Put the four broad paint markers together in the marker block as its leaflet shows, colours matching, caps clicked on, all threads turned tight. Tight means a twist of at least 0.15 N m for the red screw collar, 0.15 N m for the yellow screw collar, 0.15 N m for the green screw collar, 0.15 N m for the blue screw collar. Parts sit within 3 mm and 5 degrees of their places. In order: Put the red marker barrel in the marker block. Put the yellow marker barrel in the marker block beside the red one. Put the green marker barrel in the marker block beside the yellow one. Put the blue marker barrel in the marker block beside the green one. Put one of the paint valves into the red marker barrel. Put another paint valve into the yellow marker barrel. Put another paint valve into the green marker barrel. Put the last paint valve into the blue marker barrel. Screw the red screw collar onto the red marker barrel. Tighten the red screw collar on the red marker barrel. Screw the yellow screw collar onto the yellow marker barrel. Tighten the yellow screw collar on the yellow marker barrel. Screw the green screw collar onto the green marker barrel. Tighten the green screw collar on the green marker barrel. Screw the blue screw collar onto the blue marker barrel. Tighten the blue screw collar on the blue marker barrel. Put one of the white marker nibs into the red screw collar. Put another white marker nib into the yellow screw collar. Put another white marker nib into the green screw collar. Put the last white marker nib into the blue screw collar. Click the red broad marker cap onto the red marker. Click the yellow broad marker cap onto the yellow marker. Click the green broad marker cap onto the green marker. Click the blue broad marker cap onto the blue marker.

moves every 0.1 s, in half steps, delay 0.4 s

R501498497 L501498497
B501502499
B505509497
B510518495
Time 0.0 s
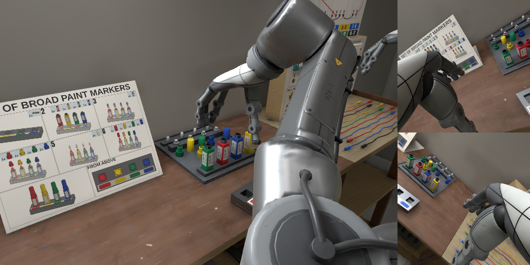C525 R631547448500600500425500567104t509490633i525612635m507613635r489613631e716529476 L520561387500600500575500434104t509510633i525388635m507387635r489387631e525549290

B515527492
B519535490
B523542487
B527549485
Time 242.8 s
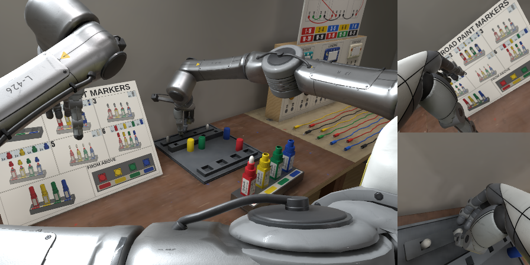C525 R488621500500600500514500599013t516536635i525567636m507565636r490543571e557544430 L438561388500600500562500421104t509510633i525388635m507387635r489387631e426549292

Rt500499499i500494499m500499499
Rt501505498i500497499m500498498
Rt501511497i499497499m500497498r500500498
Rt502515496i499497499m500495498r500500497
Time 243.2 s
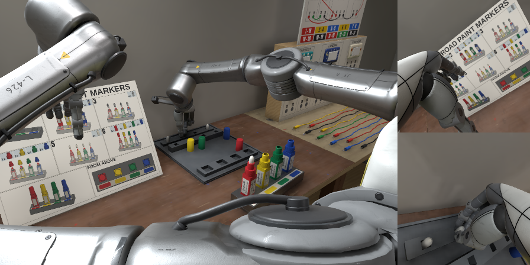C525 R488621500500600500514500599005t517540635i526562636m507560636r489543571e557544430 L438561388500600500562500421104t509510633i525388635m507387635r489387631e426548292

R505494496t501511497m500496499r500500497
R506478498t501510497i499496498r500500497
R508458493500502500500t501509497i499495498m499495498r500500497
R520438477500512500500t501509497r500500497
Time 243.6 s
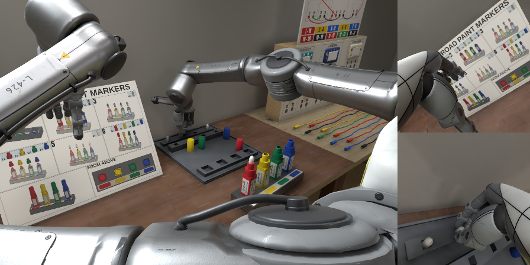C525 R488621500500600500514500599003t517541635i526560636m507560635r489544570e557544430 L438561388500600500562500421104t509510633i525388635m507387635r489387631e426549292

R535428457500522500500
R548428441500528500500t501510497i498494498m500495498r500501497e531416513
R555436430500532500500t501511497i498493498m500495498r500501497
R560444424499534498500t501511496i498493497
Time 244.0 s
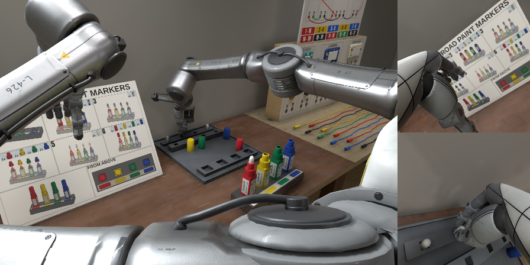C525 R489616499500600501515500599002t517542635i526561636m507560636r489544566e560537432 L438561388500600500562500421104t509510633i525388635m507387635r489387631e426549292

R561450422499534496500t501511496r500501498
R562456419497534497500t501511496m500495497r500501498
R564460419497534497500t501510497
R564462419499532496500t500510497r500501499
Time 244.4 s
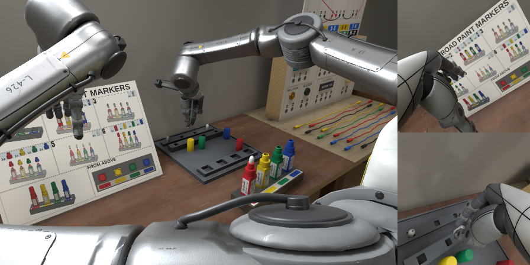C525 R499601485499600502538498593001t517543634i526561636m507559635r489545563e569519435 L438561388500600500562500421104t509510633i525388635m507387635r489387631e426548292

R564464417499532496500t500510497
R565466414497534497500t500510496
R565470414497534497500t500510496
R566472416499534496500t500510496i498494498
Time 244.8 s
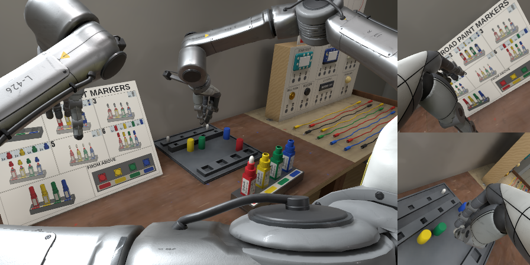C525 R512593469500600503558498582000t517543634i526560635m507559635r489546561e576507435 L438561388500600500562500421104t509510633i525388635m507387635r489387631e426548292

R566474416499534496500t500510497e522474495
R567476414497534497500t500510497e522476495
R567478414497534497500t500510497m500496498
R565484414497532497500t500510497
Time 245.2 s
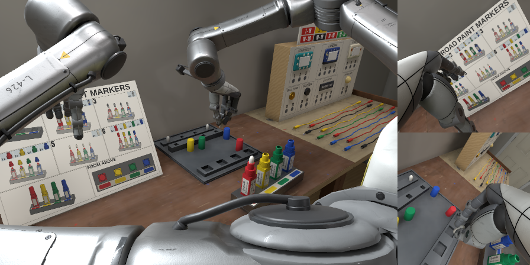C525 R525587452501600504575497566000t517543634i526561635m507558635r489546560e583500435 L438561388500600500562500421104t509510633i525388635m507387635r489387631e426548292

R564488417497532497500t500510497
R557496427497528499500t500510497
R548506441499524498500t500510497
R532518461497516497500t500510497
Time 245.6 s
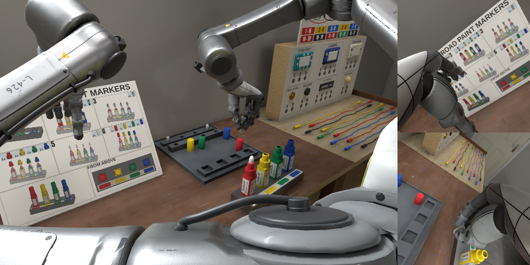C525 R537583436502600503587497549001t517543634i526561635m507558635r489546560e589495434 L438561388500600500562500421104t509510633i525388635m507387635r489387631e426549292

R515526481497508497500t500510497
R505518494t500510496e488510502
Rt500510496
R503500497t500509496
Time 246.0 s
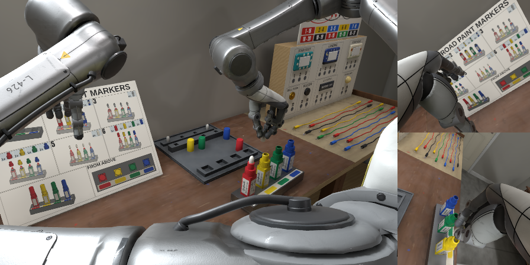C525 R548583422503600503594496533001t517543634i526561635m507559635r489546560e592495435 L438561388500600500562500421104t509510633i525388635m507387635r489387631e426549292

Rt499509497
Rt499509497
R500504500499500498500t499510497
R499508498t499510497i498492498
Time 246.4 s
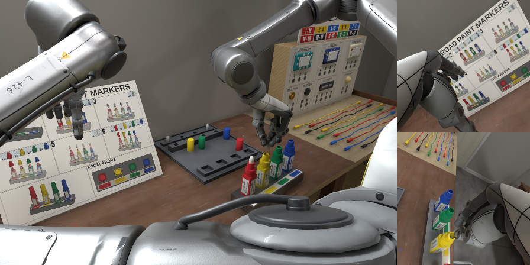C525 R548586421504600502595496531001t517543634i526561635m507559635r489546560e591496435 L438561388500600500562500421104t509510633i525388635m507387635r489387631e426549292

R499512496501500497500t499510497
R501512497t499510497
R502510499t499510497i498492497
Rt499510497
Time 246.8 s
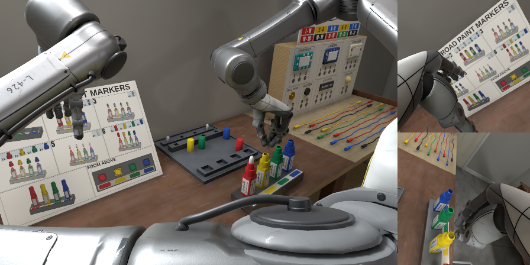C525 R548587421505600502595495531001t517543634i526561635m507559635r489546560e590497435 L438561388500600500562500421104t509510633i525388635m507387635r489387631e426549292

Rt499510497
Rt499510496
Rt499510496
Rt499510496
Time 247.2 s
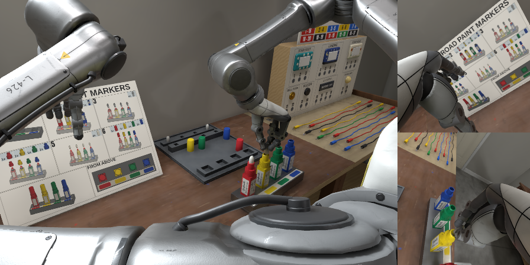C525 R548589421506600502595494531001t517543634i526561636m507559635r489546560e588498436 L438561388500600500562500421104t509510633i525388635m507387635r489387631e426549292

Rt499510497m500496499
Rt499510497
R502500499t499510497
Rt499510497
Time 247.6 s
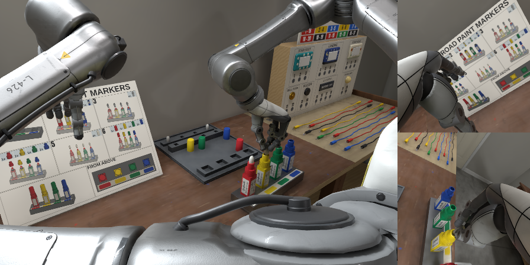C525 R548589421505600502595494531001t517543634i526561636m507559635r489546560e588498436 L438561388500600500562500421104t509510633i525388635m507387635r489387631e426549292

Rt499510497
Rt499510497
Rt499510496
Rt499510496
R502500499t499510496
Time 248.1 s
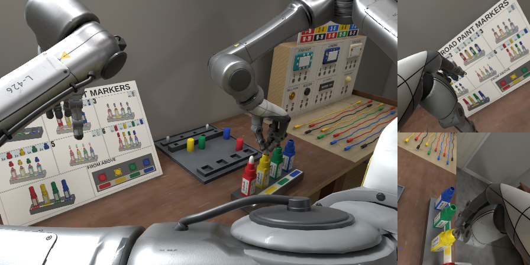C525 R548589421505600502595494531001t517543634i526560636m507558636r489546560e588498436 L438561388500600500562500421104t509510633i525388635m507387635r489387631e426549292

Rt499510497
R502504499t499510497
R502510499t499510497
R502512499t499510497
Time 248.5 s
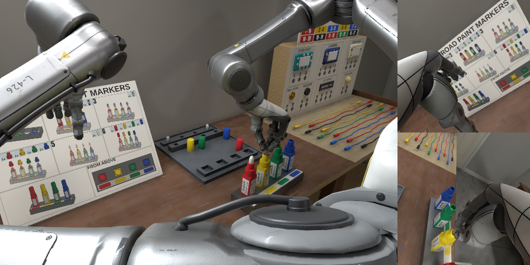C525 R548589421505600502595494531001t517543634i526560636m507558635r489546560e588498436 L438561388500600500562500421104t509510633i525388635m507387635r489387631e426549292

R502514499t499510497
R504510499t499510497i498492497
Rt499510497
R502500499t499510497
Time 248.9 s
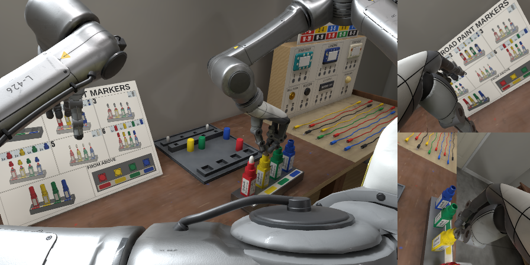C525 R548591421506600502595494531001t517542634i526560636m507558636r489546560e587500436 L438561388500600500562500421104t509510633i525388635m507387635r489387631e426549292

Rt498510497
Rt498510496
Rt498510496
Rt499505498i499496498m500498499
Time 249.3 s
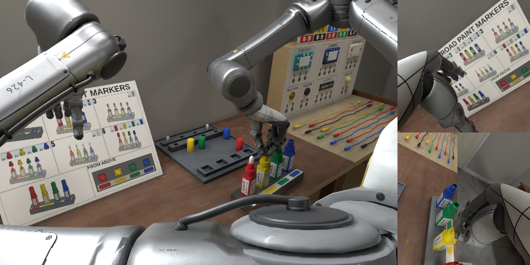C525 R548593421506600502595494531001t517542635i526560636m507558636r489546560e587500436 L438561388500600500562500421104t509510633i525388635m507387635r489387631e426549292

Rt500500501i500500501m500500501
Ri500501500m500501500
Rt500499500
Ri499501499m500502499
Rt500499499m500502500
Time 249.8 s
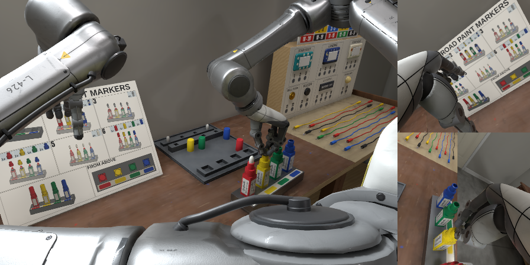C525 R548593421506600502595494531002t517541635i527561636m507558636r489546560e587501436 L438561388500600500562500421104t509510633i525388635m507387635r489387631e426549292

Rt499495499i499504499m500507500
Rt499492500i500507500m500511501r500498505
Ri499508500m500510500r500499506
Ri500503500m500504500r500499506
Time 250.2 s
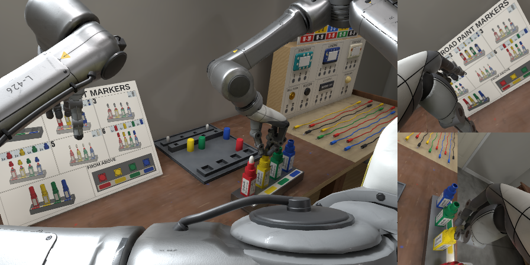C525 R548593421505600502595494531005t517540635i526563636m507560635r489546560e587501436 L438561388500600500562500421104t509510633i525388635m507387635r489387631e426549292

Rt500499500i500499500m500499500r500499506
Ri500497500r500499505
R503488501
R503468503
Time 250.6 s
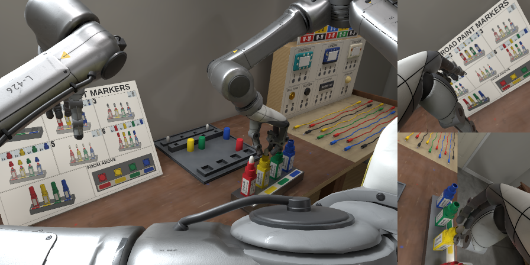C525 R548593421505600502595494531021t516533634i525570635m507570635r489545566e587501436 L438561388500600500562500421104t509510633i525388635m507387635r489387631e426549292

R495458523500494500500t500498500i500502500m500502500
R483462554500482500500
R473474580499474503500e510488497
R470488596499470503500
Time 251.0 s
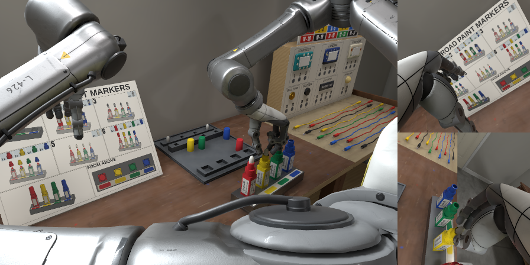C525 R548589422505600502595494531018t516533634i525568635m507568636r489544571e588499436 L438561388500600500562500421104t509510633i525388635m507387635r489387631e426549292

R468496603501468502500
R466504603503466501500
R465508601503466503500
R467510601501466504500
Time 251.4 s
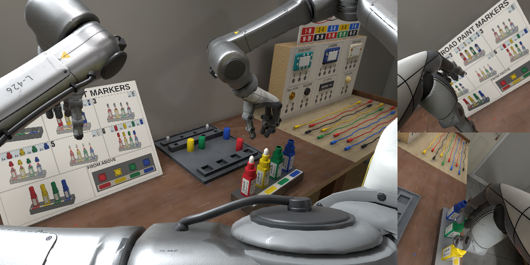C525 R542584436504600501589496546022t515531634i526570635m507570636r489544571e591496435 L438561388500600500562500421104t509510633i525388635m507387635r489387631e426549292

R468512603501466504500
R468516603501466504500
R465518601503468503500e483528507
R465520601503468503500e479532507
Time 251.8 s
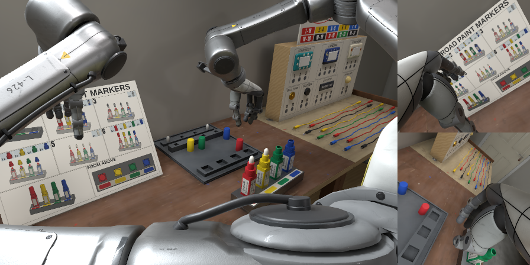C525 R535586458503600501576497565022t515531634i526570635m507570636r489544571e591500437 L438561388500600500562500421104t509510633i525388635m507387635r489387631e426549292

R467522601503466503500
R466526599501466504500
R466528599501466504500
R469530600501468504500
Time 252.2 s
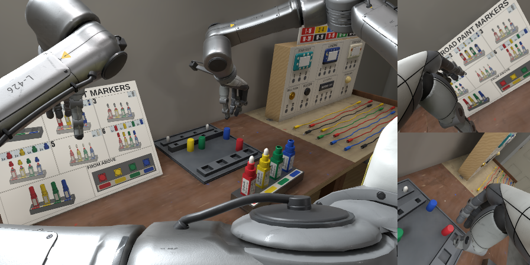C525 R527590479502600501559498581022t515531634i526570635m507570636r489544571e589505439 L438561388500600500562500421104t509510633i525388635m507387635r489387631e426549292

R468536596501468504500
R468540592501468504500
R472546582503468503500
R477548566503472503500
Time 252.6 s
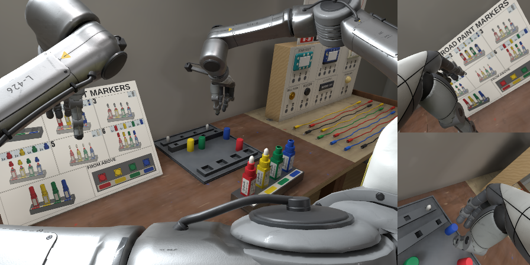C525 R520596500501600500539500592022t515531634i526570635m507570636r489544571e585515441 L438561388500600500562500421104t509510633i525388635m507387635r489387631e426549292

R484546543503480503500
R494540521
R499530504
hold
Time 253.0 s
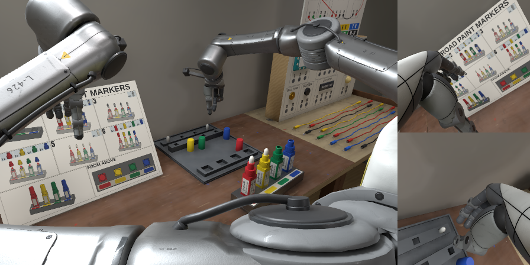C525 R513605517501600498518501598022t515531634i526570635m507570636r489544571e577531441 L438561388500600500562500421104t509510633i525388635m507387635r489387631e426549292

hold
hold
hold
hold
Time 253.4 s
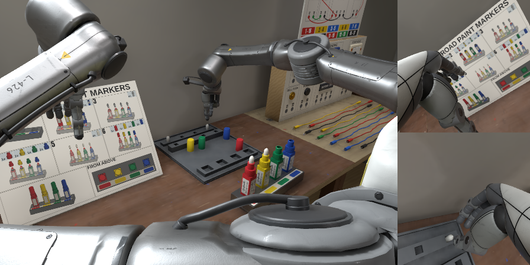C525 R512611520500600500514500599022t515531634i526570635m507570636r489544571e575537441 L438561388500600500562500421104t509510633i525388635m507387635r489387631e426549292

hold
R503498495
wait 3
R503514495t500502500i500499500m500499500
R505530494t501506499i500497499m500497499
R505540494t500502500i500498500m500498500
R503536495t500502500i500499500m500499500
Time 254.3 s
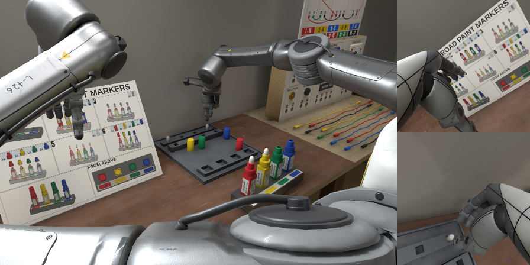C525 R512611520499600500514500599022t515531634i526570635m507570636r489544571e575537441 L438561388500600500562500421104t509510633i525388635m507387635r489387631e426549292

R501528496t500505499i500498500m500498499r500500499
R503518497t500502500i500498500m500497500r500500501
R503508497t501504500i500495500m500495500
R503502497
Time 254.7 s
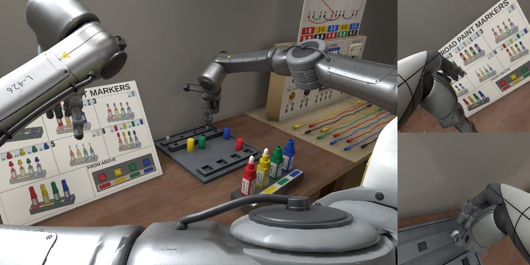C525 R512619519500600500514500599017t516534634i526568635m507568635r489544571e574541440 L438561388500600500562500421104t509510633i525388635m507387635r489387631e426549292

Rt500503500i500495500m500495500
Rt500503500i500495500m500495500
Rt501503500i500495500m500495500
Rt500499500i500495500m500501500
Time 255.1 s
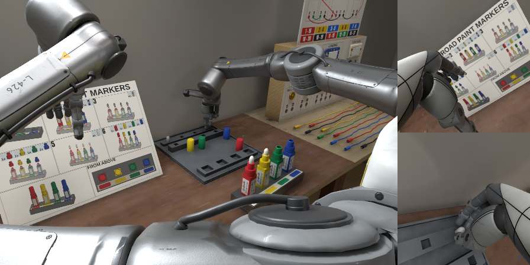C525 R512621520499600500514500599008t517539634i526563635m507563635r489544572e574543440 L438561388500600500562500421104t509510633i525388635m507387635r489387631e426549292

Rt500502499i500499499m500499499
Rt501507498i499498499m500497498r500500499
R503496497t501510497m500495498r500500497
R503478495t501509497i499497499
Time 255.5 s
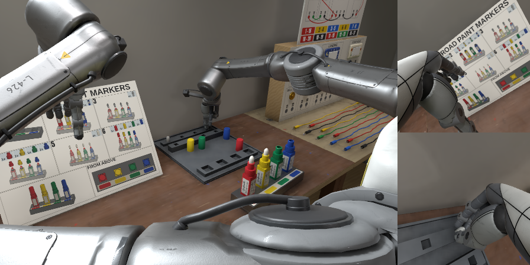C525 R512621520499600500514500599005t517539635i526559636m507560636r489544572e574544440 L438561388500600500562500421104t509510633i525388635m507387635r489387631e426549292

R506456492t501507498r500500497
R515436474500510500500t500507498i499496498m500495498r500500497
R527428454499522498500t500507498r500500497
R536428434501530497500t500508498r500500497
